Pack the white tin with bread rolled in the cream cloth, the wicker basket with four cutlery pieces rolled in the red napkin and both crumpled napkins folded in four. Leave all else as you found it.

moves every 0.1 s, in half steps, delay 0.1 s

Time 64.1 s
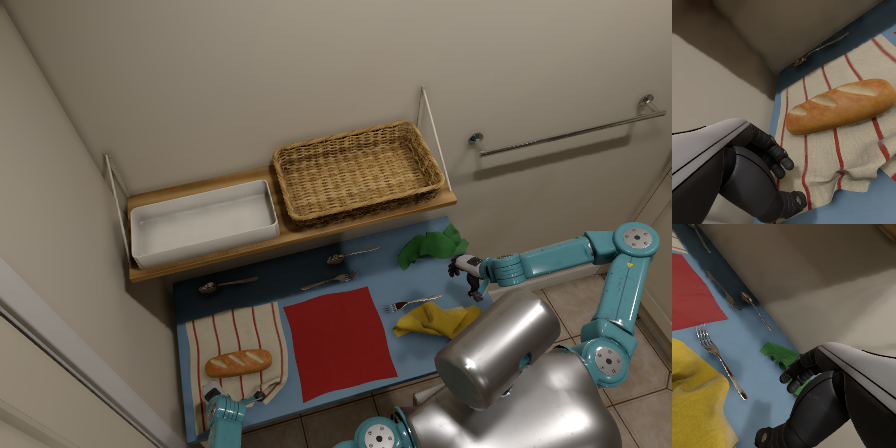C552 R572812433500600500451500587055t515513624i521584625m504582625e653746422 L413834360500600501570500428028t515474624i521431626m504431626e445758276

R424516466t500503500i500495500m500496500
R431514464t501504500m500499500e410502521
R438512459t501516497i500489498m500496499
R445510454t500503500i500496500m500496500
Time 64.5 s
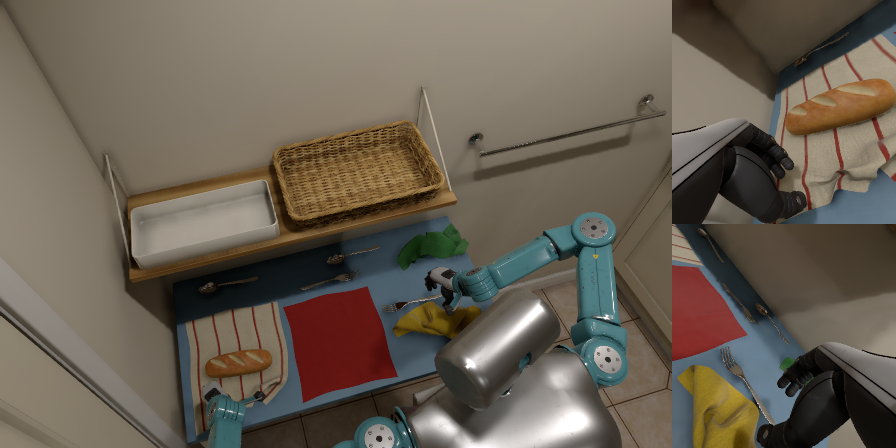C552 R557815425500600500451500587045t515518624i521578625m504578625e634746427 L413834360500600501570500428028t515474624i521431626m504431626e445758276

R451510452t500501500i500497500
R456510453t500500501m500500501
R460508454t501513497i500491498m500497499
R462506455t500502500i500496500m500496500e439502496
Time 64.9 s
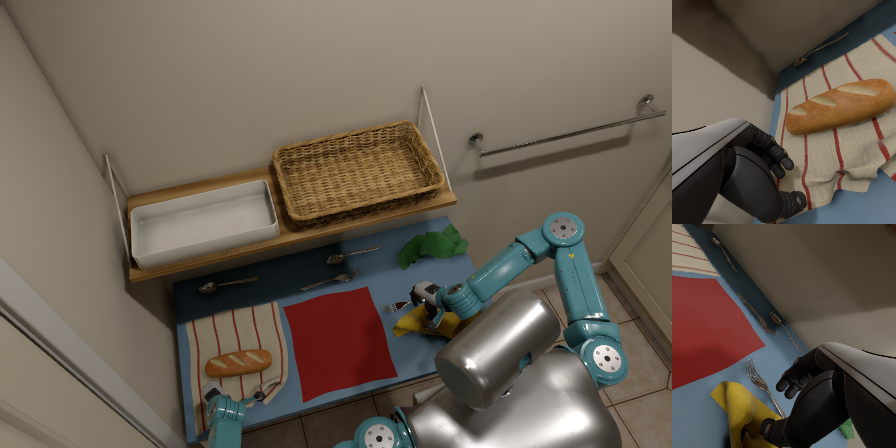C552 R546817415500600500451500587035t515524624i521572625m504574625e619749428 L413834360500600501570500428028t515474624i521431626m504431626e444758276

R465506455t500503500i500498500m500497500
R469506459t500508498i500495499m500496499
R480504473500500500500t500497501i500501501m500500501
Rm500499500
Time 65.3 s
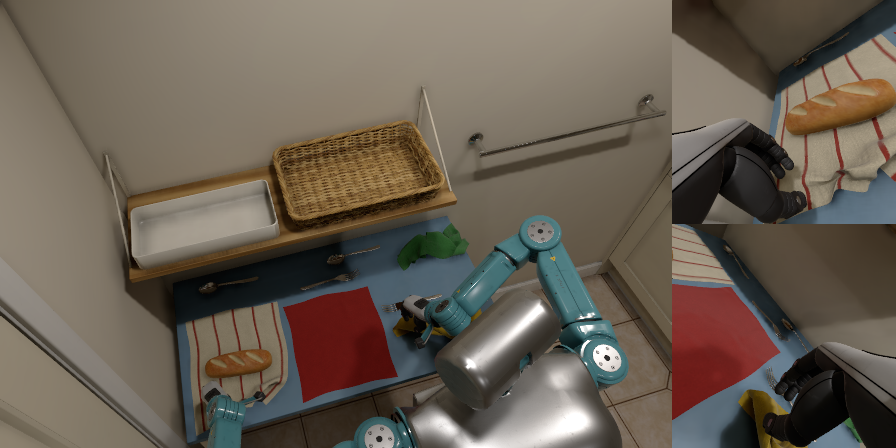C552 R539818406500600500451500587020t516532622i521566624m504569624e608750426 L413834360500600501570500428028t515474624i521431626m504431626e444758276

Rt499492502m500500501
hold
hold
L502500501
L503500503 B501500502
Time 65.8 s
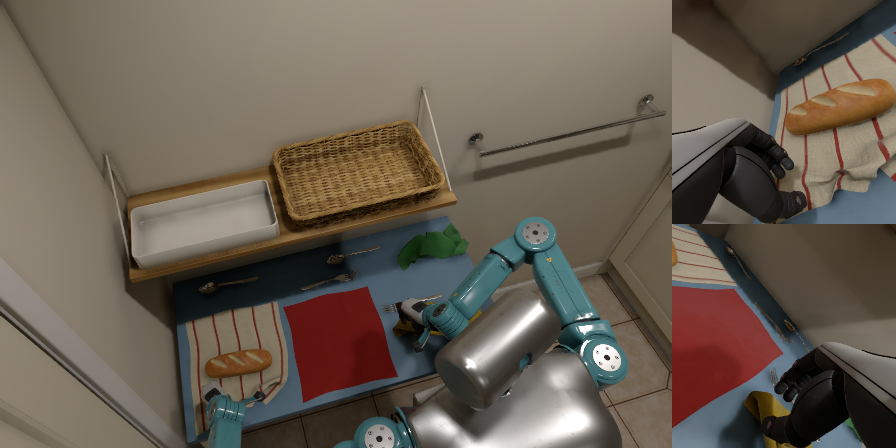C552 R539818406500600500451500587030t515524624i521569626m504570625e608750426 L413834360500600501570500428028t515474624i521431626m504431626e444758276

L505500507500502500500 B502500504
L505500509 B503500506
L508500512500504500500 B503501508
L511500515 B504501509
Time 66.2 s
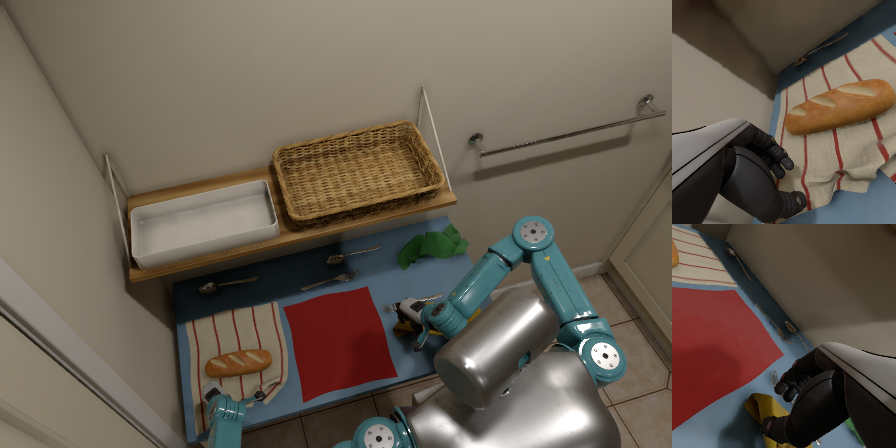C552 R537818406500600500450500586030t515524624i521569626m504570626e606750428 L413834360500600501570500429028t515474624i521431626m504431626e444758276

L513500516500504500500 B505501511
L515500519500506500500 B506501512
L517500520500506500500 B506501514
L517500520500506500500 B507501515
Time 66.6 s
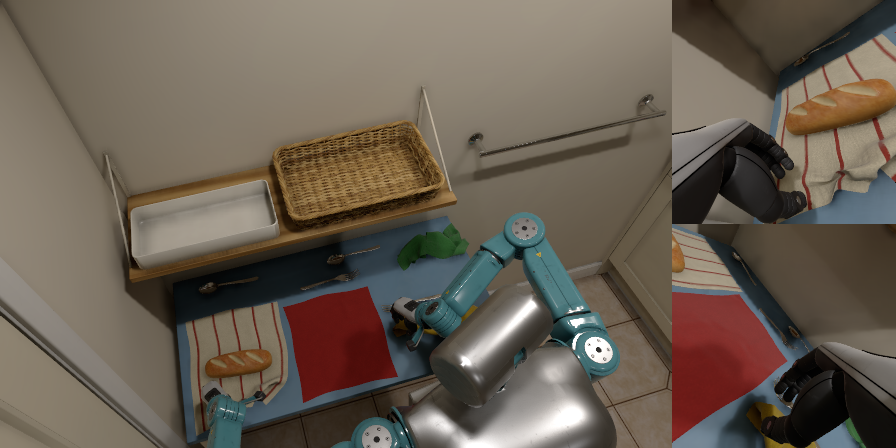C552 R533818407500600500447500585030t515524624i521569626m504570626e601750431 L413834360500600501570501428028t515474624i521431626m504431626e443758275

L518500522500506500500 B507501516
L518502525500508500500 B507501516
L519500527500508500500 B507501517
L520500525500508500500 B508501517
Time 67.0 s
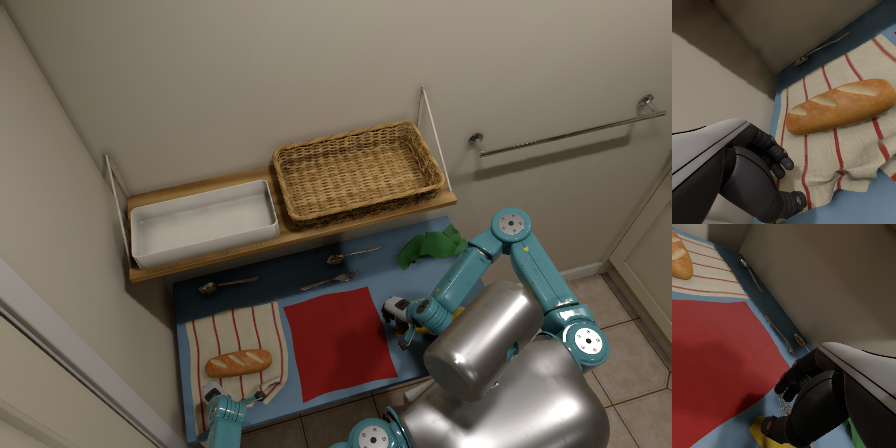C552 R527818408500600500442500582030t515524624i521569626m504570626e593750435 L413834360500600501570501428028t515474624i521431626m504431626e442759275

L520500526500506500500 B508501517
L519500526500506500500 B508502517
L519500523500506500500 B507502517
L517500522500506500500 B507501516
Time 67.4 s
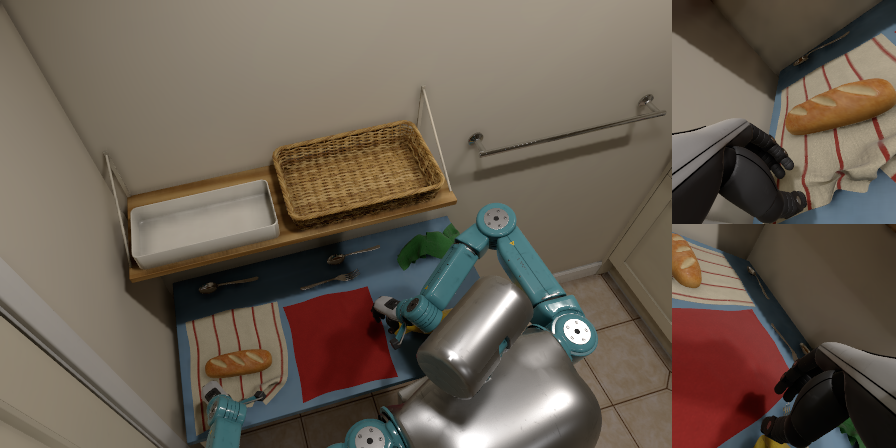C552 R520818408500600500438500579030t515524624i521569626m504570626e585750439 L413834360500600501570501429028t515474624i521431626m504431626e440759274

L516500521500506500500 B507501514
L515498521500506500500 B506501513
L514500517500506500500 B505501512
L513500515500506500500 B505501511
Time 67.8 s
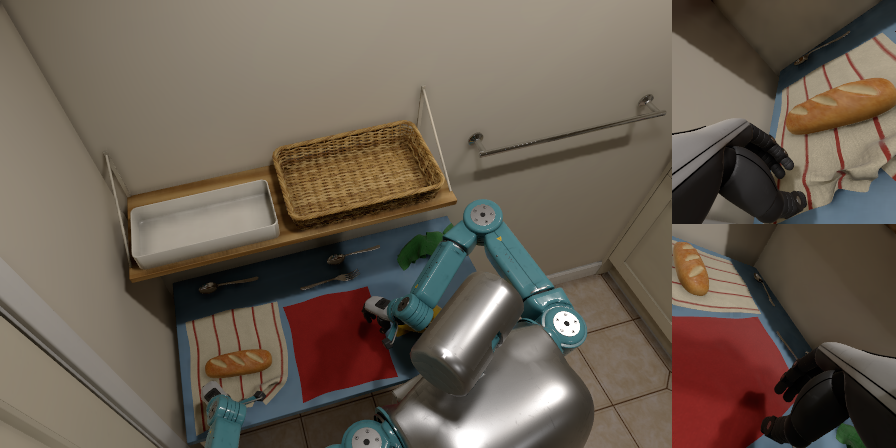C552 R515818408500600500435500576030t515524624i521569626m504570626e578750441 L413834360500600500570500429028t515474624i521431626m504431626e439760274

L511500514 B504500509
L509500511500502500500 B503500507
L508500507500502500500 B502500505
L504500505 B502501504
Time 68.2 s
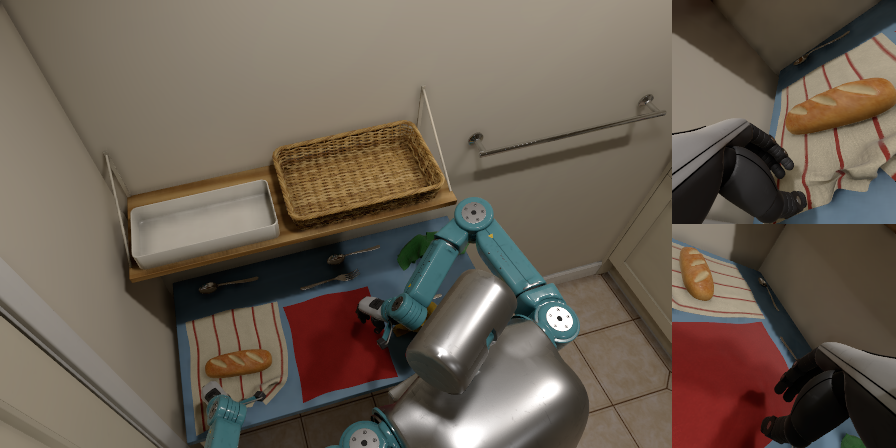C552 R512818408500600500433500574030t515524624i521569626m504570626e575750443 L413834360500600500570501429028t515474624i521431626m504431626e438760274

hold
hold
hold
hold
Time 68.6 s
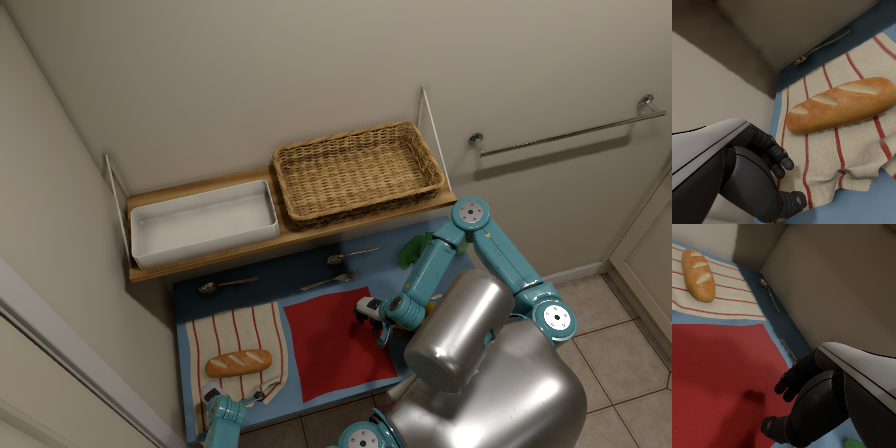C552 R511818408500600500433500574030t515524624i521569626m504570626e574750443 L413834360500600500570500429028t515474624i521431626m504431626e438760274

hold
hold
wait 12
R483504488500494500500
R465506477500488500500
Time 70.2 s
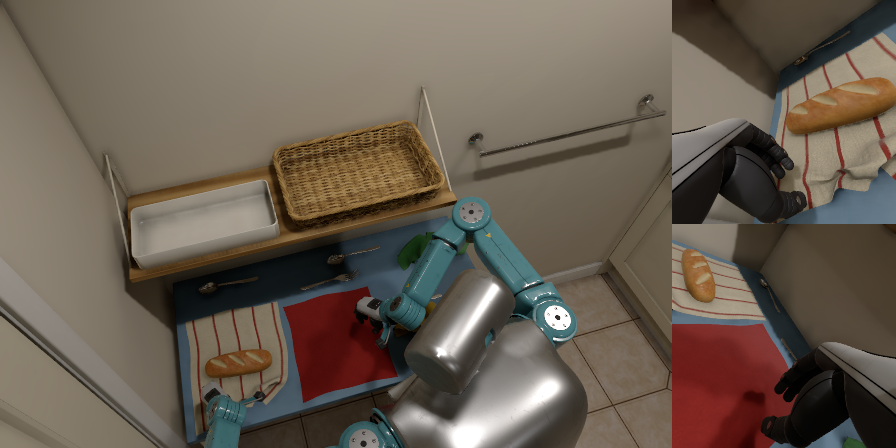C552 R510818407500600500432500573030t515524624i521569626m504570626e573750443 L413834360500600500570500429028t515474624i521431626m504431626e438760274

R453508468500486500500
R452510467500486500500
R449510466500484500500e458506474
R445510464500482500500e459504473
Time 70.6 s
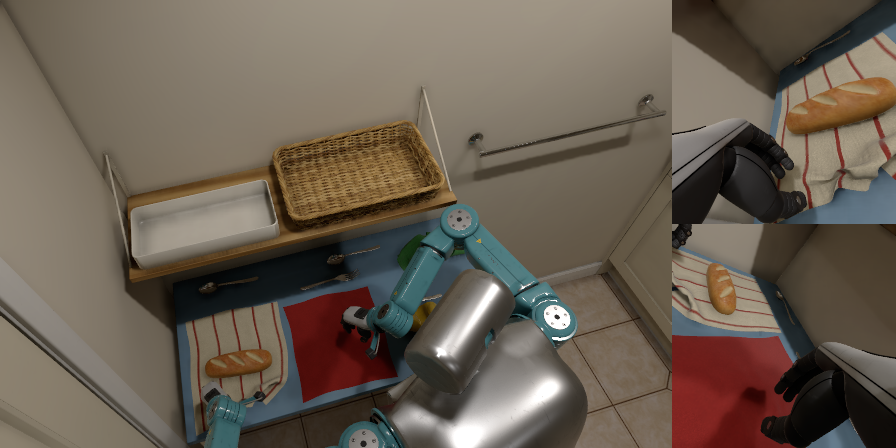C552 R499820400501600500424501565030t515524624i521569626m504570626e564752438 L413834360500600500570500429028t515474624i521431626m504431626e438760274

R440512461500482500500e456510468
R437514457500482503500e458530469
R437514457500482503500e462552471
R436514459500484500500e466564468
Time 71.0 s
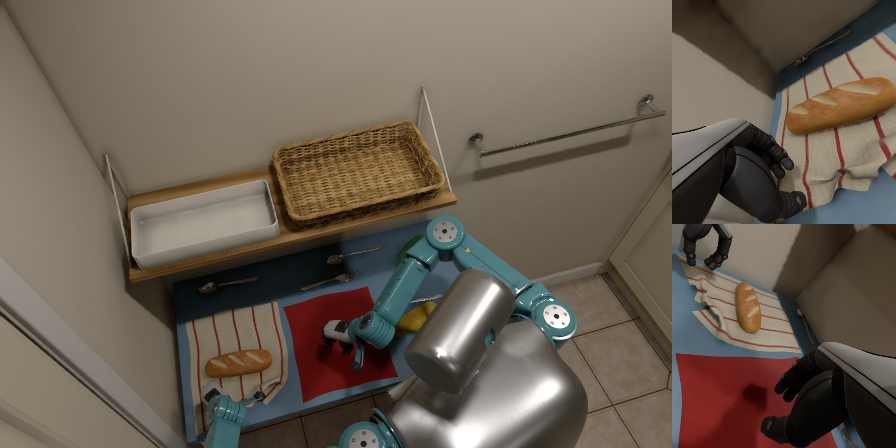C552 R486823392500600500416500554030t515524624i521569626m504570626e555758431 L413834360500600500570500429028t515474624i521431626m504431626e438760274

R436514459500484500500e466566463
R438514459500484503500e471564459
R442516461500486503500e474562457
R446514466501488502500e476556453
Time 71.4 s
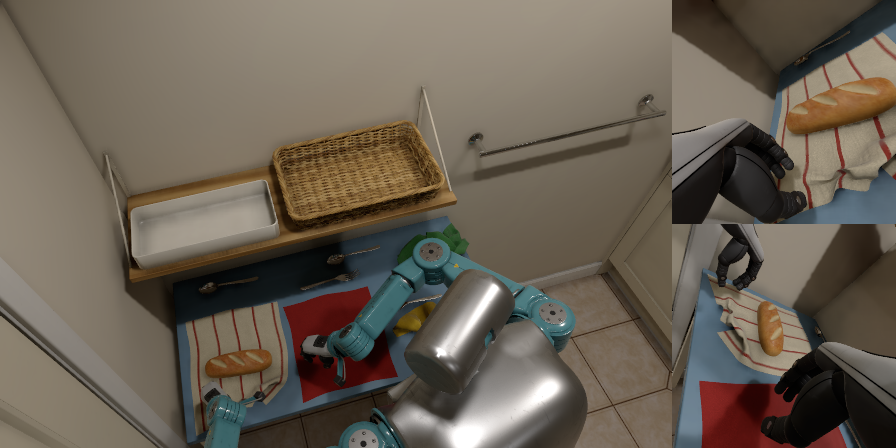C552 R473826383500600500411500545030t515524624i521569626m504570626e549771423 L413834360500600500570501429028t515474624i521431626m504431626e438760274

R450514468500490500500e479550453
R455512471500490500500t500501500i500499500m500499500e480536457
R459512476500492503500
R463510478500494503500
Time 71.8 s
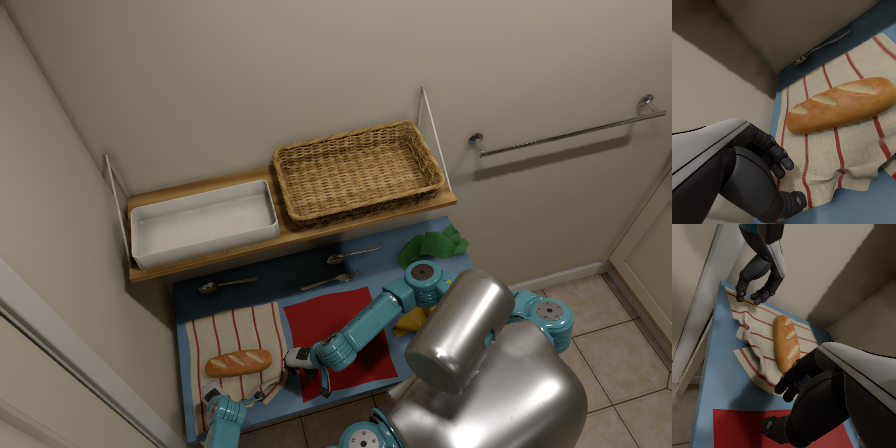C552 R463829377501600500408501538029t515525624i521568626m504569625e544779413 L413834360500600500570500429028t515474624i521431626m504431626e438760274

R467510480501494502500
R475508484e490512470
R486504491500498500500e497514482
Re501508494
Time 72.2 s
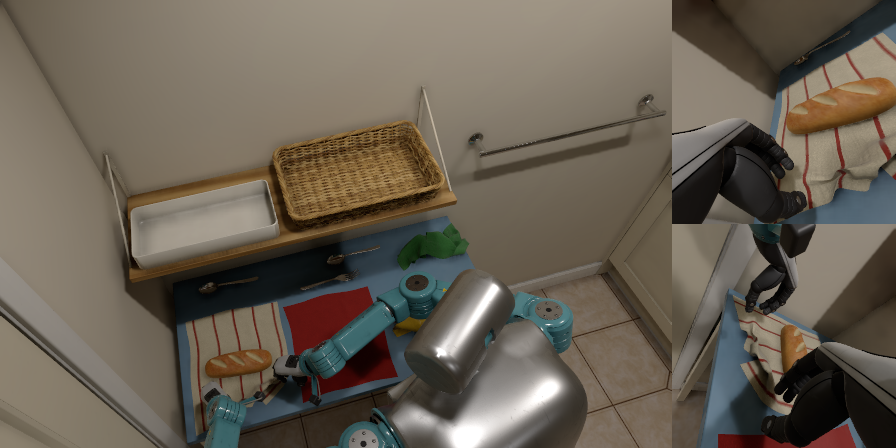C552 R458831374501600500407500536028t515525624i521568626m504569625e541781407 L413834359500600500570500429028t515474624i521431626m504431626e438760274

hold
hold
hold
R501500502 L501500502 B500500501
R505500504500502500500 L505500506500502500500 B502500504
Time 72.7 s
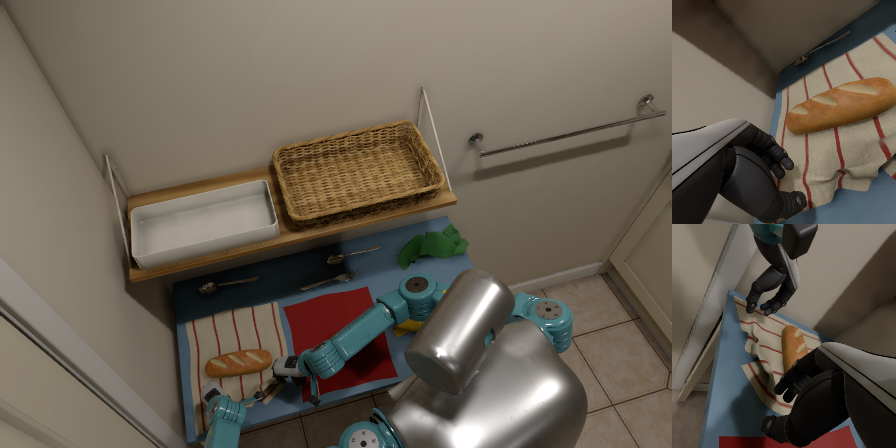C552 R458831374500600500407500535028t515525624i521568626m504569625e541781407 L413834359500600500570500429028t515474624i521431626m504431626e438760273

R510500507 L510500513500504500500 B504501508
R516502511500504500500 L512500519500504500500 B505501511
R518502514500508500500 L516500521500506500500 B506501514
R523500515500508500500 L521500525500508500500 B508501517
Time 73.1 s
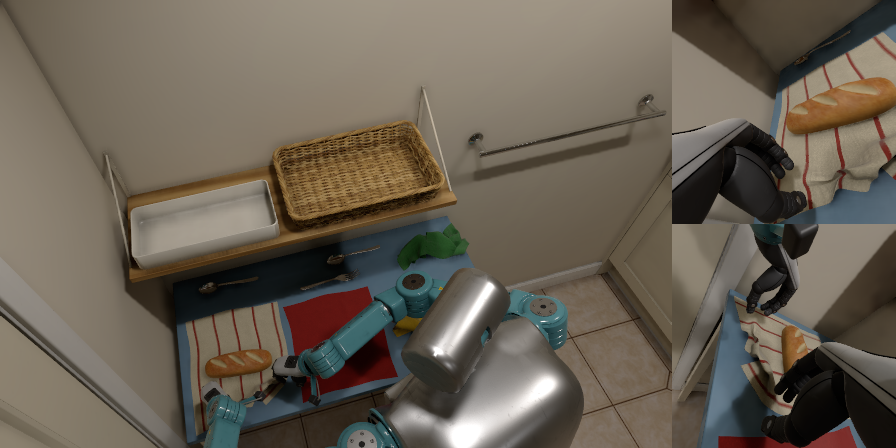C552 R458831374500600500407500536028t515525624i521568626m504569625e539782411 L413834359500600500570500429028t515474624i521431626m504431626e437761273

R526500516500508500500 L523500528500508500500 B509501520
R527500518500508500500 L522502531500508500500 B509501521
R528500517500508500500 L524500532500508500500 B509502521
R527500516499508498500 L524500530500508500500 B509502520
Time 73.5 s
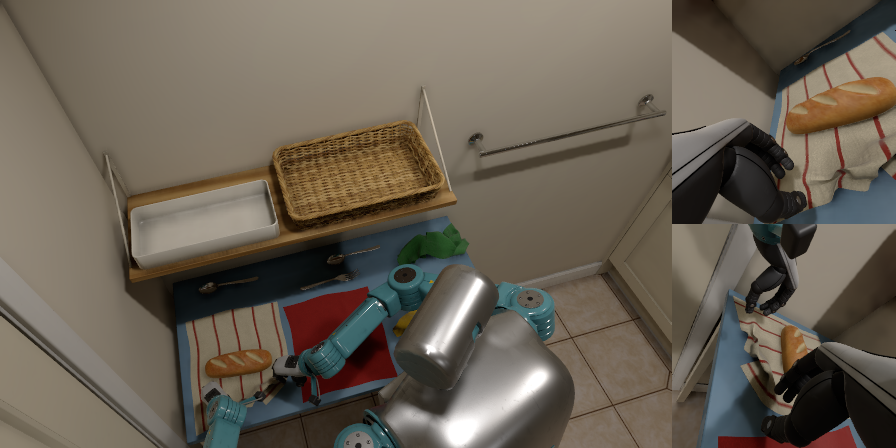C552 R458830374500600500406500535028t515525624i521568626m504569625e534783417 L413834359500600500570501429028t515474624i521431626m504431626e435761273

R524500516499508498500 L520500528500508500500 B508501519
R523500514500508500500e510498517 L518500526500508500500 B508501517
R519500512500506500500 L517500520500506500500 B507501514
R512500509500504500500 L513500515500504500500 B505501511
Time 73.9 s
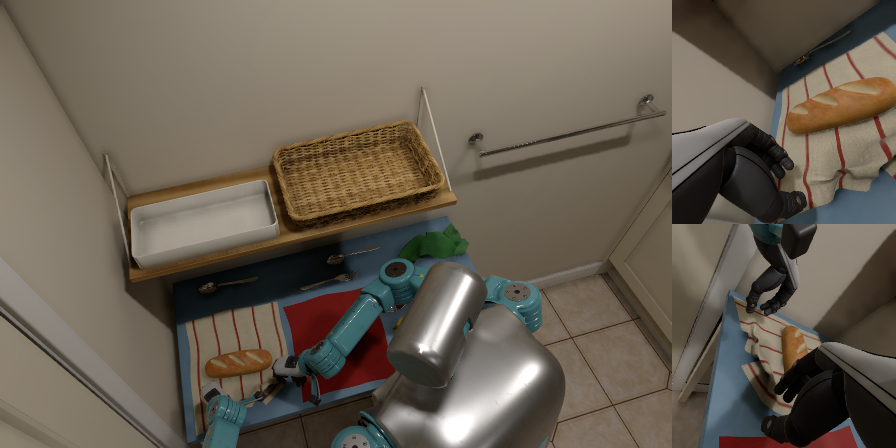C552 R458830374500600500406500535028t515525624i521568626m504569625e529784421 L413834360500600500570501429028t515474624i521431626m504431626e433762273

R510500506 L508500510 B503501508
R505498502500502500500 L505498504500502500500
hold
R500500500
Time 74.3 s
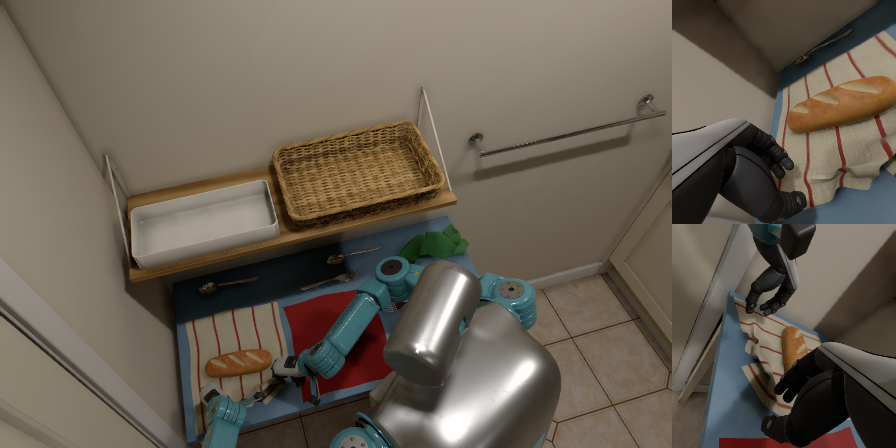C552 R458830374500600500407500536028t515525624i521568626m504569625e528784422 L413834359500600500570500429028t515474624i521431626m504431626e433762272

hold
hold
hold
R490502498500488500500 L494500497
R483504498500476500500t500501500m500499500 L488500495i500501500
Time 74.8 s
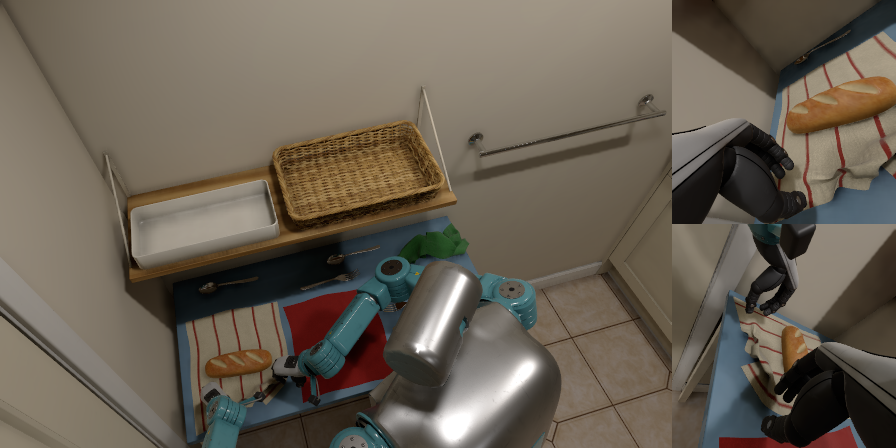C552 R458831374500600500406500535028t515525624i521568626m504569625e528784422 L413834359500600500570500429028t515474624i521431626m504431626e433762272

R478506498500468500500 L483500493
R476508497500468500500i500499500 L483500493
R476508497500466500500 L483500493
R475508495500464500500t500501500 L482502492t500499500m500501500
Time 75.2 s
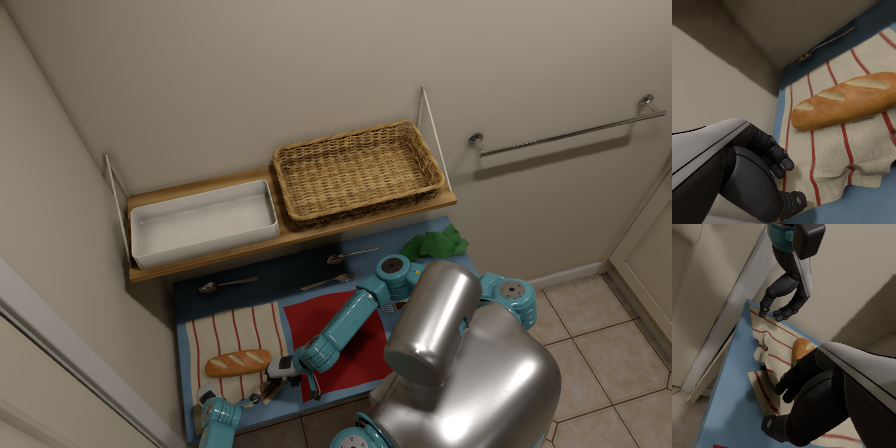C552 R453832373500600500401500513027t515526624i521568626m504568625e528783423 L410834358500600500570500429028t515475624i521432626m504431626e434762271

R474510498500464500500m500499500 L482502492
R473510496498464501500i500499500 L483502493
R476512497499466503500 L483502493
R478512496501468502500e498512488 L485504492
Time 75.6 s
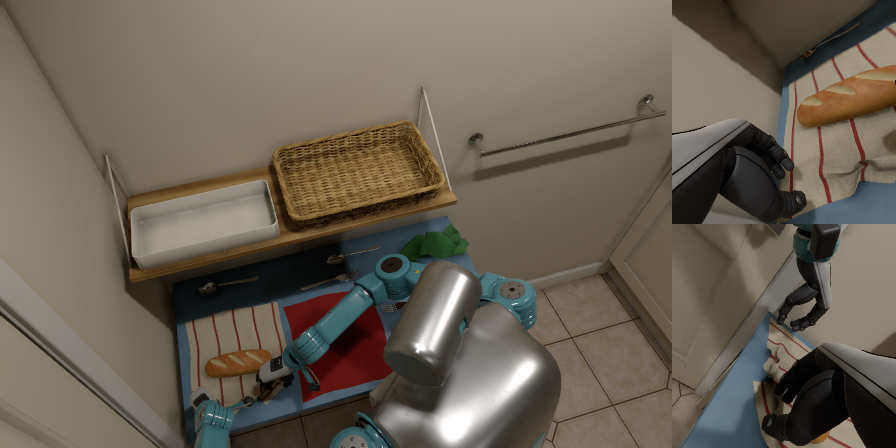C552 R447834372500600500401500486025t515527624i521567626m504567625e527782423 L406835356500600500570500429026t515474624i521432626m504432626e434762270

R480514497500470500500 L490504494
R485514497500474500500 L492504498
R487514498500478500500 L495506498
R489514497500482500500 L495506498
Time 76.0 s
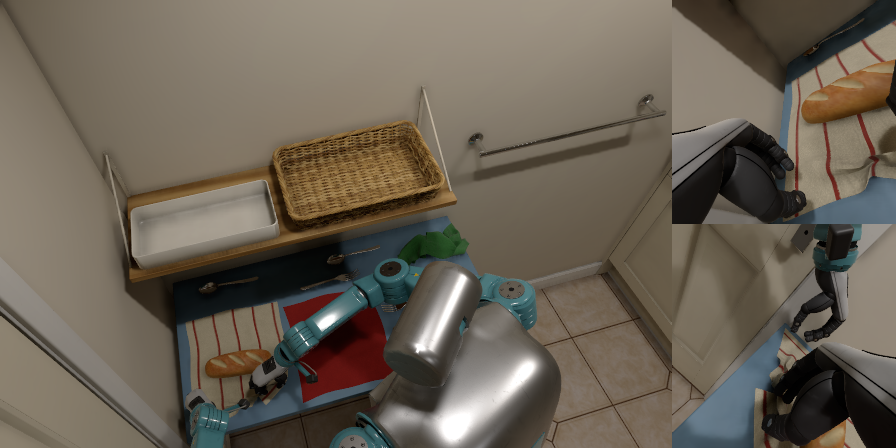C552 R444837372500600500406500467025t515527624i521566626m504567625e526784420 L403836355500600500570500429026t515474624i521432626m504432626e434762270

R490514498500484500500 L496508497
R491514500500486500500 L497510499
R493514499500488500500 L498510501
R495512498500490500500 L500510500
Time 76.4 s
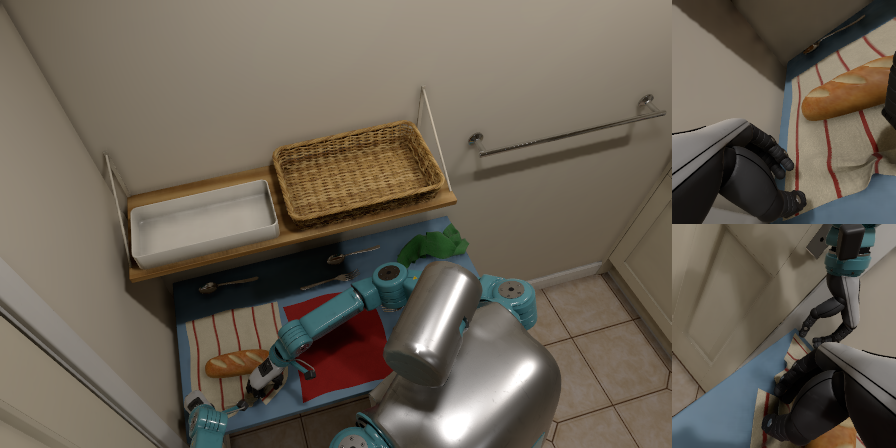C552 R442840372500600500410500456025t515527624i521566626m504567625e525785417 L403837355500600500570500429026t515474624i521432626m504432626e434762271

R497512499500492500500 L499510498
R498510501 L499508498
R500510500500496500500 L500508500
R499510498 L500508500
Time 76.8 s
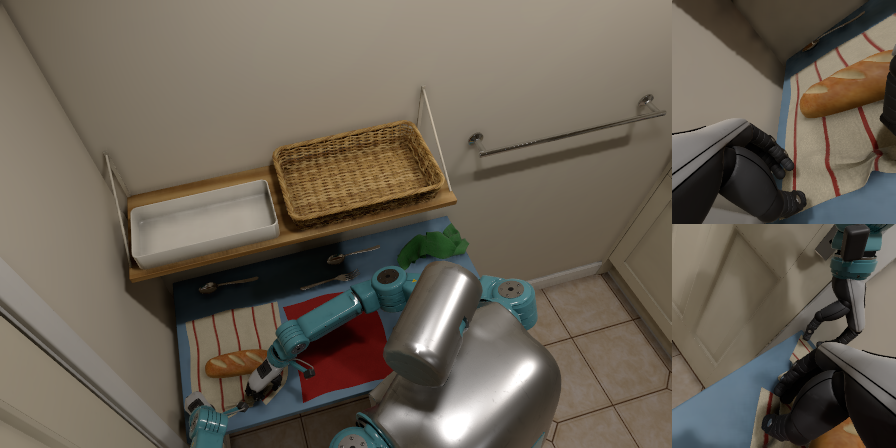C552 R441842371500600500412500452025t515527624i521566626m504567625e525786416 L403839355500600500570500429026t515474624i521432626m504432626e434763271

hold
R500502500
hold
hold
hold
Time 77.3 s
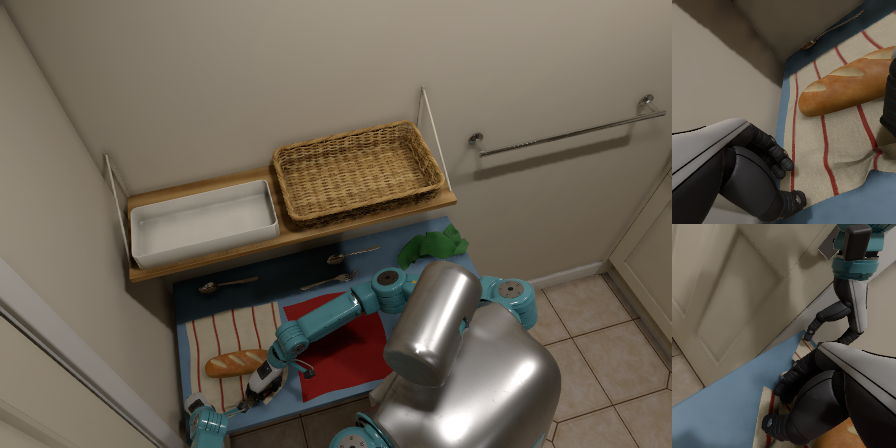C552 R441843371500600500413500451025t515527624i521566626m504567625e525786415 L403840355500600500570500429026t515474624i521432626m504432626e434763271

R500502500
R500504500
R500506500
R500506500
R500506500
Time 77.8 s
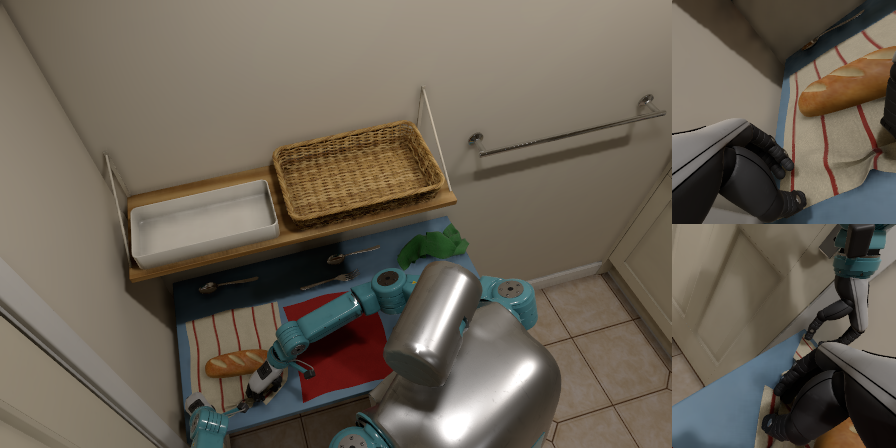C552 R441844371500600500413500451025t515527624i521566626m504567625e525787415 L403840355500600500570500429026t515474624i521432626m504432626e434763271

R500504500
R500506500
R500506500
R500508500500500500500
